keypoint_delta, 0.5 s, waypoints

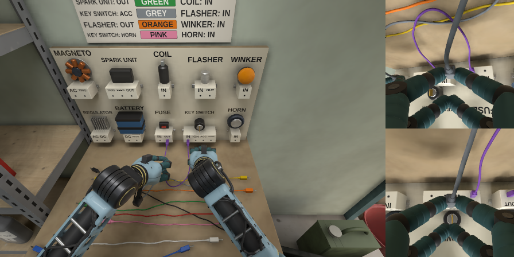R 31 492 430, 0 56 83, -100 0 1, 6, tips 18 -9 130, 19 13 130, -19 4 131, -19 -6 130. L -104 482 375, 27 62 74, -94 0 35, 6, tips 19 11 130, 19 -11 130, -19 -6 130, -19 4 130. Base. Head 0 41. Camera 1420, 0 66 75, 100 0 0

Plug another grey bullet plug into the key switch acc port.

R494500500495499499506499499t500516492i501474485m500475483r500524485 L493501499507499499496498503t500485493i500525486m500524485r500476484 B499482500 E501500
